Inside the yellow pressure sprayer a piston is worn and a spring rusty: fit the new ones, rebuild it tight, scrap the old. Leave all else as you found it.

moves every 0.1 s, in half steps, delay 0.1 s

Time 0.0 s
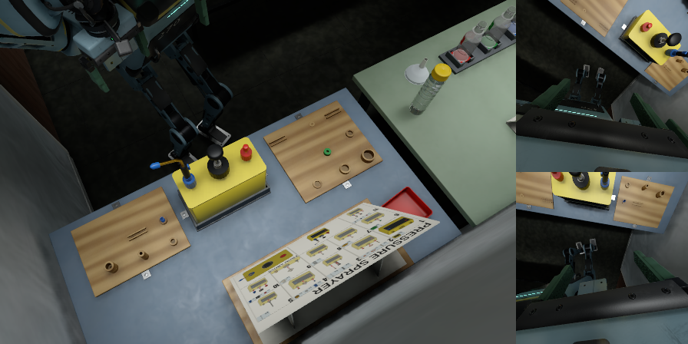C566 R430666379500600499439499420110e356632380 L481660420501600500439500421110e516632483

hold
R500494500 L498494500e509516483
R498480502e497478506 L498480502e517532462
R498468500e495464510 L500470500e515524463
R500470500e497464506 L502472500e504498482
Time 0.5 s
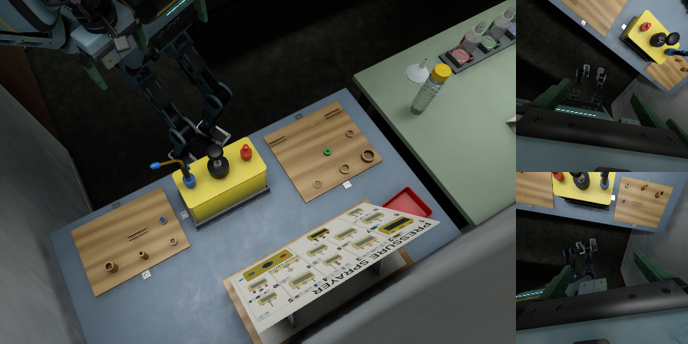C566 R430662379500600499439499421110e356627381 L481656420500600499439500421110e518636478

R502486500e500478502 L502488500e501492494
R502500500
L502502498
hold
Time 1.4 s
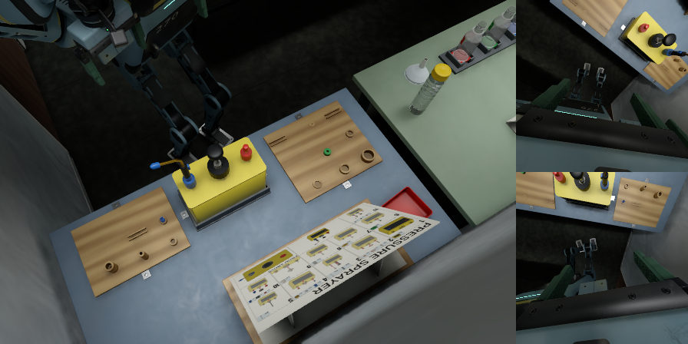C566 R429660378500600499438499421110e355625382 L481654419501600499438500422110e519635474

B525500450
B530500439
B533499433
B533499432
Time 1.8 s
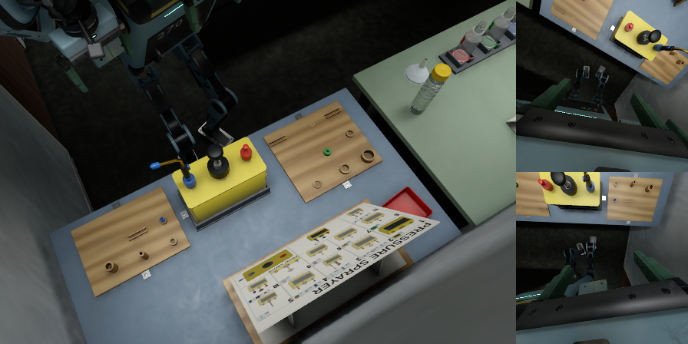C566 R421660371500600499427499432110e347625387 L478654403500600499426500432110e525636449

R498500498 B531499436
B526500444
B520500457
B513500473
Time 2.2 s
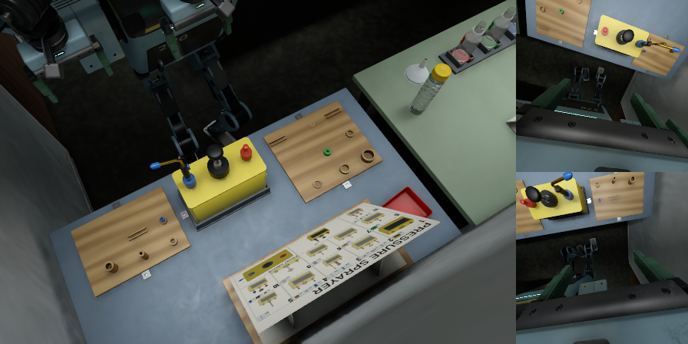C566 R410661364500600499416499446110e340625393 L471655385500600499415500447110e526635424

hold
hold
hold
hold
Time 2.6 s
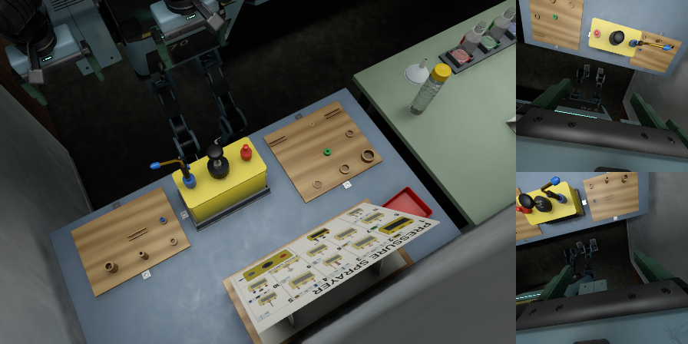C566 R407660363500600499414499449110e339625393 L470654382500600499414500449110e526635422

hold
hold
hold
R498500500
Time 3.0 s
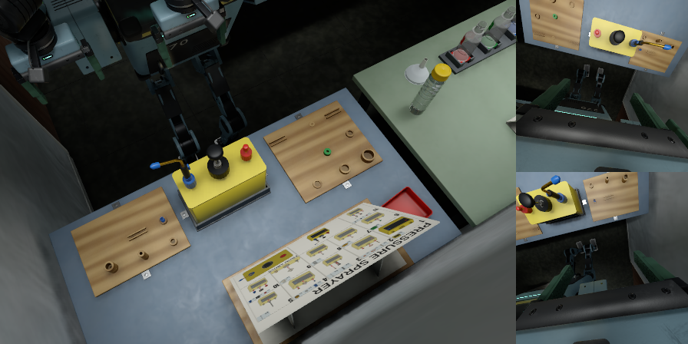C566 R407660363500600499414499449110e339625393 L470654382500600499414500449110e526635422

R494498500500502498500
R492498499
R488498499500502496500
R484498499498502494500e483510511
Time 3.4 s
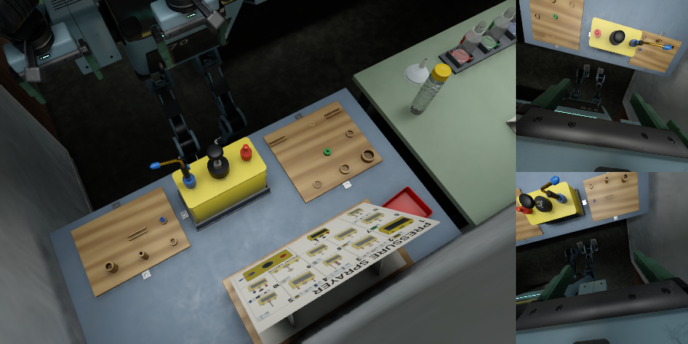C566 R406660363501600499414500450110e337626394 L470654382500600499414500449110e526635422

R482498499498504494500e481512516
R480498500500504494500e479516514
R478500498499504492500e475522512
R476498498499504490500e473524512
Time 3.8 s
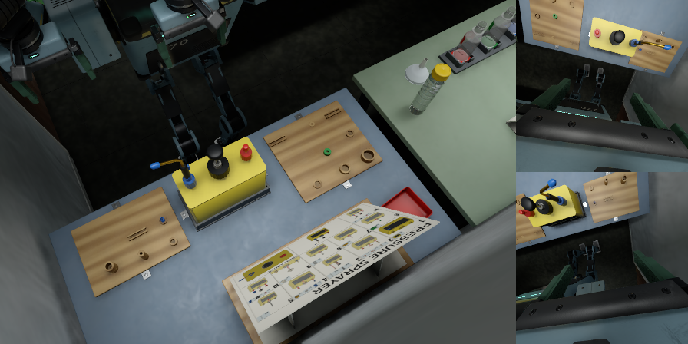C566 R402660363506600498412504452110e333630397 L470654382500600499414500449110e526636422

R474500500499504490500e471528512
R472502500499504490500e471532510
R472504500499504490500e469536511
R474506500499504488500e471540508
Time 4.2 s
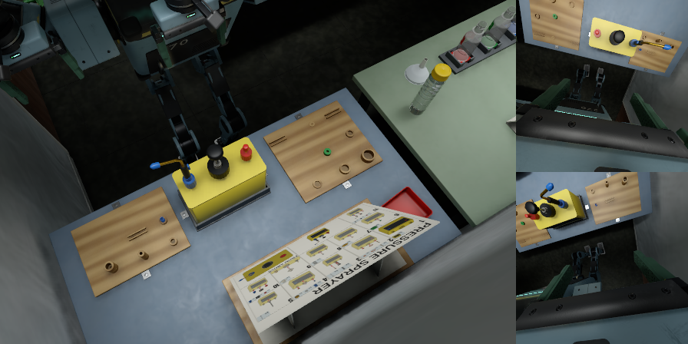C566 R396660363514599497412511455110e326637399 L470654382500600499414500449110e526635422

R474506500499502486500e471544508
R476508500499500486500e470546504
R478510500499500486500e474548500
R482512501501498486500e476550498
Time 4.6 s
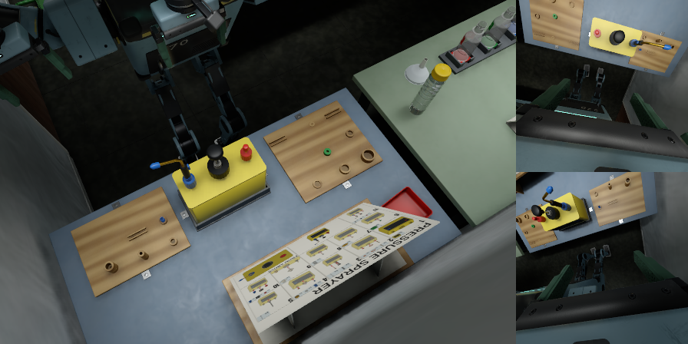C566 R391662363524597496413520455110e320647400 L470654382500600499414500449110e526635422

R486514501501496486500e479552494
R490514501499494486500
R494514500499494488500
R498514500499492488500e490550481
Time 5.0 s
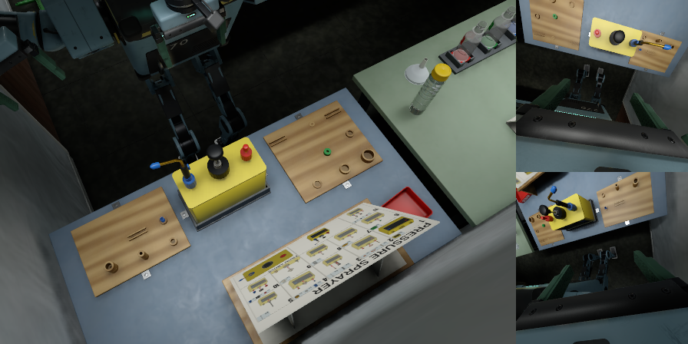C566 R388665363534594497417529453110e316659398 L470654382500600499414500449110e526635422

R502514500499490488500e494552474
R506514500497488488500e500550470
R512512501497486490500e503544468
R516508501495484492500e509538461
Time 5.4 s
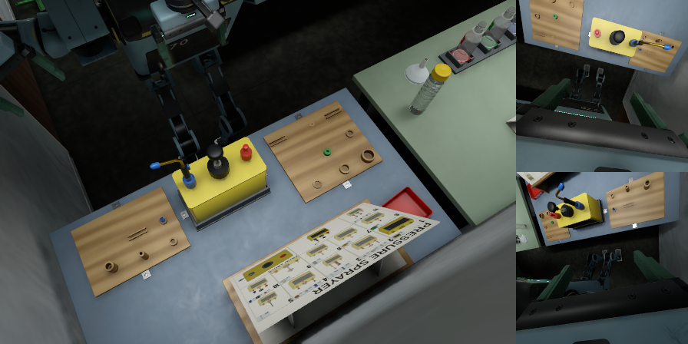C566 R389668363543590499424535446110e315669392 L470654382500600499414500449110e526636422

R520508500495484492500e512538457
R524506502496482494500e516528456
R526504502496482496500e518522454
R528504500494482499500e522516452
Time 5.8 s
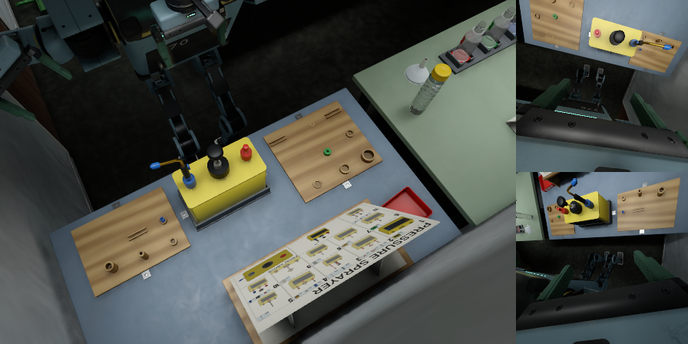C566 R394669363547588501433537435110e318676383 L470654382500600499414500449110e526636422

R532502497494484500500
R534502493496484502500
R535504491498484504500e534494451
R537504487501486508500e534486455 Le500496500
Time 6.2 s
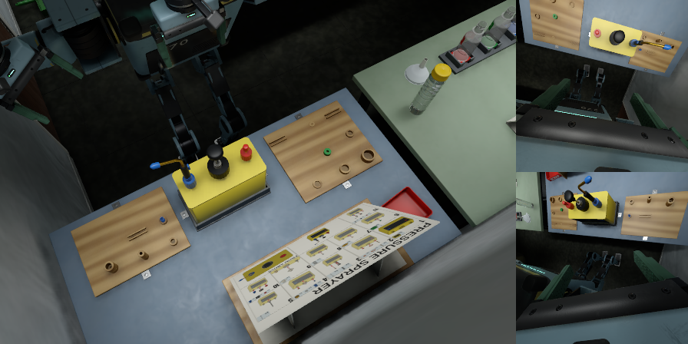C566 R401670362546589504442534426110e325677372 L470654382500600499414500449110e526635422

R537504485503490510500e535482461
R537504483501492514500e539476459
R535504483501492514500e539468465
R531506485501494514500e532470473
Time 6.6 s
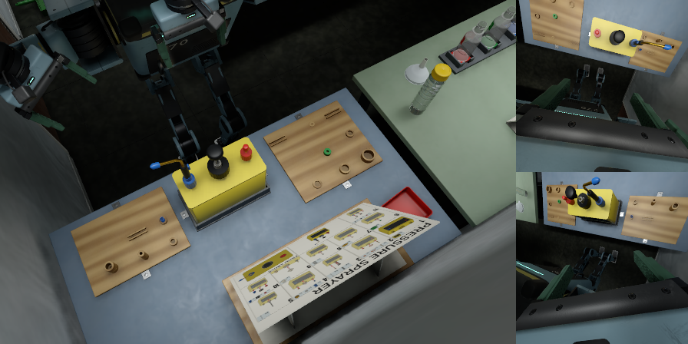C566 R409671359538592508445530422110e333672364 L470654382500600499414500449110e526635422

R527506486499496514500e530470477
R523506484499498516500e529468482
R521504484497498516500e529466484
R519504486497500516500e527464488
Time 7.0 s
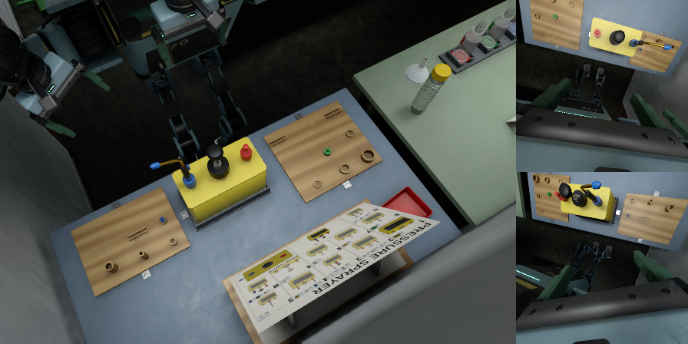C566 R414672356526596509444523421110e339665359 L470654382500600499414500449110e526635422

R517504487497502516500e523464492
R513504487495502514500e524468494
R511500487495502512500e520470496
R509500489495502512500e518470499
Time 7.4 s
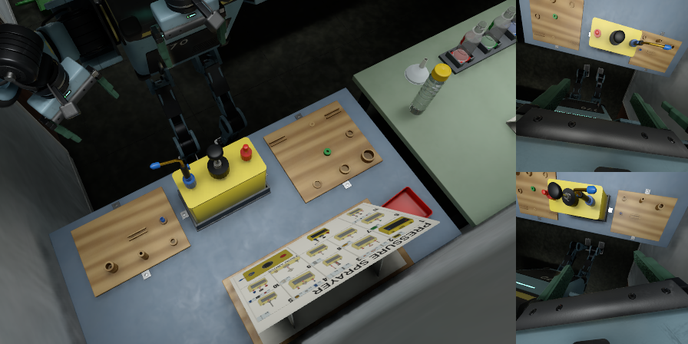C566 R418673353515599506441514421110e344658358 L470654382500600499414500449110e526635422

R507500489495504512500e516470501
R505500490495504512500e514474501
R501500490497504510500e512476503
R501500492497502508500e510480503
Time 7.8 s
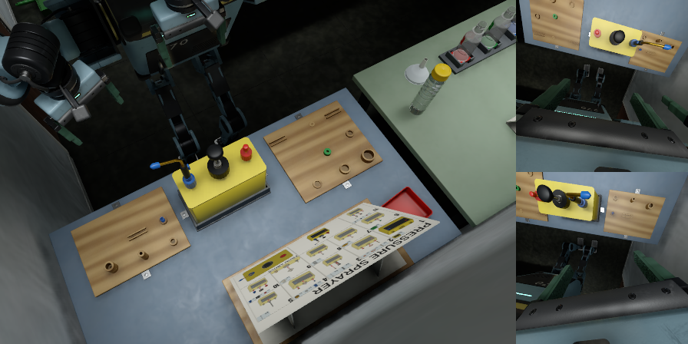C566 R419672351506600503438506422110e347652358 L470654382500600499414500449110e526635422

R501498494497502506500e508484503
R500498494497502506500
R500500496498502504500
R500500496498502502500
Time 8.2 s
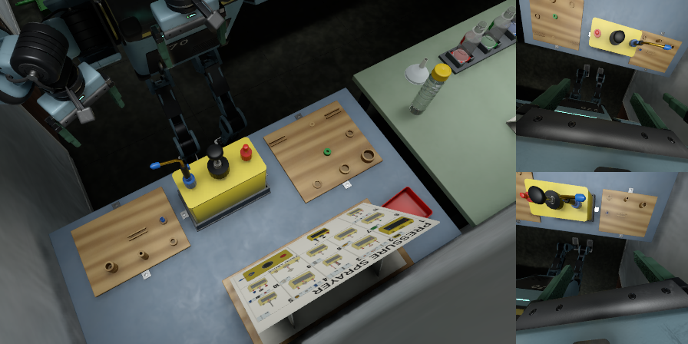C566 R419672349501600500436501423110e349650359 L470654382500600499414500449110e526635422

R500500498e500492504
hold
hold
hold
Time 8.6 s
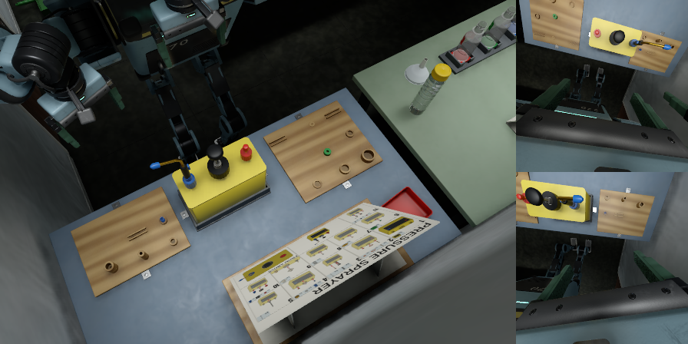C566 R419672349500600500436500423110e349649359 L470654382500600499414500449110e526635422

L507522491507488511460e522508504
L517548485516474527460e549516510
R502500500500500502500 L524578480530456546460e579550504
L523596482543440559460e598590498
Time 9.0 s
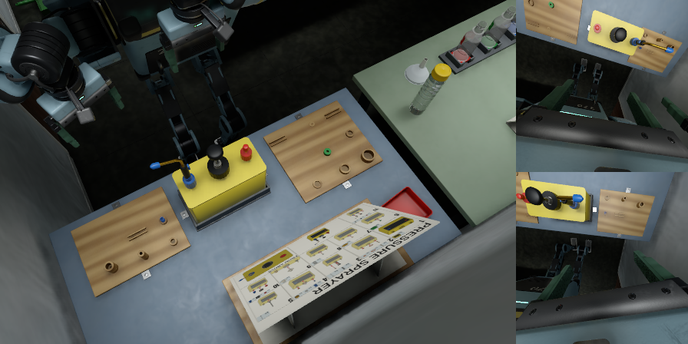C566 R419672349501600500436500423110e349648359 L472661380487599506422494438083e535640423

L517598487553432562464
L507586489559428559500
L499570490563428557500
R502500500500500500460 L497554490567430553500
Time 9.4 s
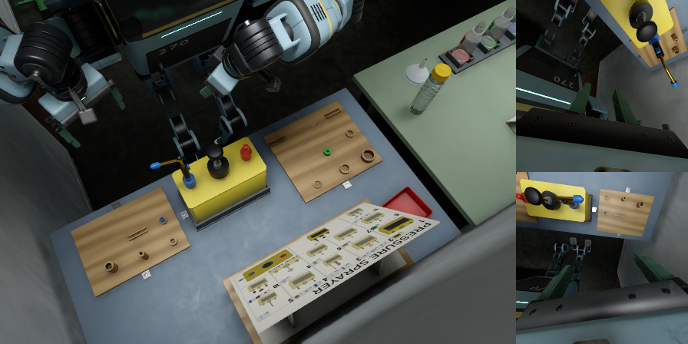C566 R419672349500600500436500423110e349648359 L475681377438575523465500406040e555665425

R522504502500494500460 L501542486570430550500
R548506504500488500460e540496477 L502534480572432548500
R581510505500482500474 L508528471576434546500
R605516505500478500500 L511524467580438546500
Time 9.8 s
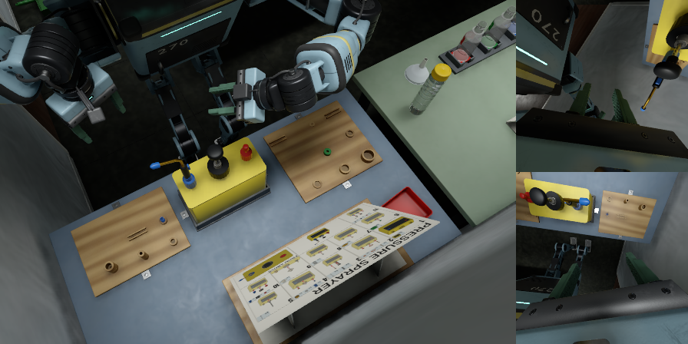C566 R426673349500600500440500420069e357647355 L474689374407536511506545411040e566685434

R617516506500474500500 L519520462582440545500
R619518506500474500500e605476479 L523520458582442543500
R617524508500474498500e605482483 L526522456584444543500
R611534507500474498500e601494486 L530526455584448545500
